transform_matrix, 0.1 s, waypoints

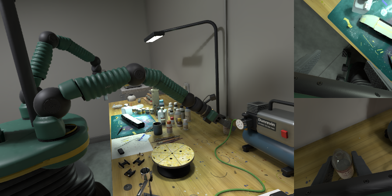R 759 -502 798, 55 -56 -62, -71 -70 0, 43. L 480 288 951, 0 0 -100, 0 -100 0, 110. Base. Camera -64 -811 1162, 65 73 -21, 72 -68 -11
right matrix: 0.437 -0.710 0.553 0.759 -0.434 -0.704 -0.561 -0.502 0.788 0.005 -0.616 0.798; gripper: 0.043
left matrix: 1.000 0.000 -0.002 0.480 0.000 -1.000 0.000 0.288 -0.002 0.000 -1.000 0.951; gripper: 0.110
base: 0.000 0.000 0.000

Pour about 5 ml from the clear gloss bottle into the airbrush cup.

right matrix: 0.430 -0.718 0.547 0.759 -0.441 -0.696 -0.566 -0.502 0.788 0.002 -0.616 0.799; gripper: 0.040
left matrix: 1.000 0.000 -0.001 0.480 0.000 -1.000 0.000 0.288 -0.001 0.000 -1.000 0.951
base: 0.001 0.000 0.000
